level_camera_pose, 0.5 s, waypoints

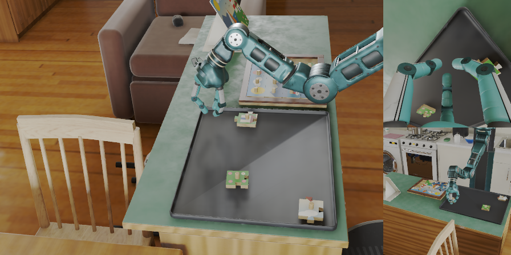R 1 811 1254, -4 100 -1, 100 4 3, 23, tips 0 -20 152, 17 10 152, -17 10 152. Base. Camera 879, -4 57 82, 100 7 0
R500703564496600499600504503023t500500500i500500500m500500500 B500500500

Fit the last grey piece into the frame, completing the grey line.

R511703513498600497591503542023
